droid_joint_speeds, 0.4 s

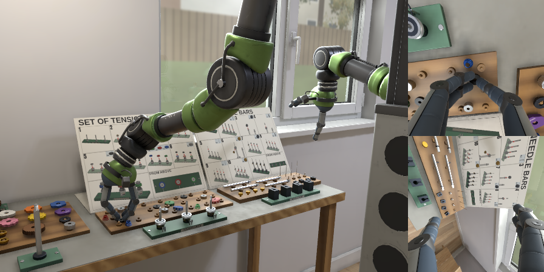R joints 5 -15 124 -5 -104 -5, 457 -266 256, 69 -8 -72, 72 4 69, 126, tips 0 -75 146, 12 74 147, -12 74 147. L joints 16 7 65 -42 -60 -98, 472 397 30, 0 0 -100, 18 98 0, 3, tips 0 9 146, 12 -11 147, -12 -12 147. Torso joints 814. Base. Camera -420 669 423, 84 -50 -19, -51 -86 2

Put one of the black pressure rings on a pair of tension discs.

[0.00, 0.00, 0.00, 0.00, 0.00, 0.00, 0.00, 0.000, 0.000, 0.000, 0.000, 0.000, 0.000, 0.000, 0.000, 0.000, 0.00, -0.03, 0.11, 0.03, -0.06, -0.06, 1.00, 0.000, -0.007, -0.003, 0.000, 0.007, -0.002, 0.000, 0.006, -0.002, 0.000, 0.000, 0.000, 0.000]
